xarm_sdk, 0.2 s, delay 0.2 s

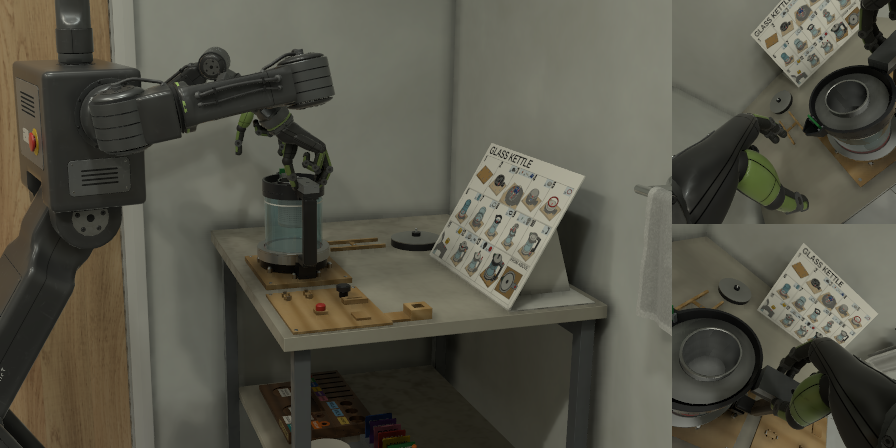R 494 30 213, 1 3 -100, 98 -21 0, 28, tips 12 25 123, 23 67 125, 6 68 124, -10 43 56, -22 42 51. L 499 274 248, -2 2 -100, -94 35 3, 82, tips 15 2 125, 24 -96 125, 6 -95 126, -10 -40 66, -21 -39 59. Base. Camera -401 -1772 623, 46 86 -24, 88 -47 0
right.set_servo_cartesian([494.3, 29.8, 213.4, 180.0, -1.7, 78.0])
right.set_gripper_position(245)
right.move_thumb(12.5, 25.1, 123.5)
right.move_index(23.2, 67.2, 124.8)
right.move_middle(6.2, 68.3, 124.3)
right.move_ring(-9.8, 43.1, 56.2)
right.move_little(-21.7, 41.5, 51.0)
left.set_servo_cartesian([498.6, 274.2, 248.2, 178.5, 0.6, -110.5])
left.set_gripper_position(729)
left.move_thumb(15.3, 1.8, 124.7)
left.move_index(23.8, -95.7, 125.4)
left.move_middle(6.3, -95.3, 125.6)
left.move_ring(-9.7, -40.0, 65.8)
left.move_little(-21.1, -39.4, 59.5)
base.move(0.0, 0.0, 0.0)

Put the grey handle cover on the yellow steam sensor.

right.set_servo_cartesian([493.4, 28.8, 214.2, 180.0, -1.6, 78.1])
right.set_gripper_position(283)
right.move_thumb(12.8, 21.6, 123.6)
right.move_index(22.6, 70.7, 125.0)
right.move_middle(6.7, 71.7, 124.6)
right.move_ring(-9.9, 43.3, 56.1)
right.move_little(-21.0, 40.7, 51.7)
left.set_servo_cartesian([498.3, 274.2, 248.6, 178.5, 0.7, -110.5])
left.set_gripper_position(727)
left.move_thumb(15.4, 1.6, 124.7)
left.move_index(23.8, -95.8, 125.4)
left.move_middle(6.3, -95.1, 125.6)
left.move_ring(-9.8, -39.9, 65.7)
left.move_little(-20.9, -39.5, 59.5)
